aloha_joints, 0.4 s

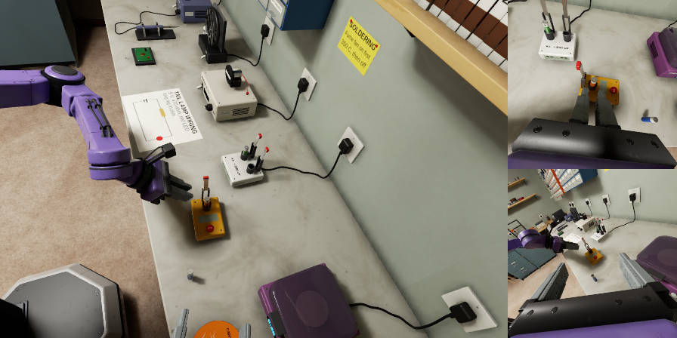R joints 153 96 29 108 -13 -61 137, 503 -300 255, 42 86 -30, 85 -49 -21, 94. L joints 63 32 106 117 -5 103 37, 539 35 124, 70 -9 -71, -13 -99 0, 16. Torso joints 715. Camera 448 -359 783, 35 50 -79, 92 -36 17
[1.096, 0.553, 1.856, 2.034, -0.084, 1.805, 0.651, 0.18, 2.666, 1.675, 0.499, 1.882, -0.222, -1.073, 2.396, 1.00, 0.715]

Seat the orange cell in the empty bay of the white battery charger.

[1.079, 0.539, 1.857, 1.992, -0.081, 1.764, 0.654, 0.18, 2.666, 1.673, 0.498, 1.881, -0.220, -1.073, 2.395, 1.00, 0.715]
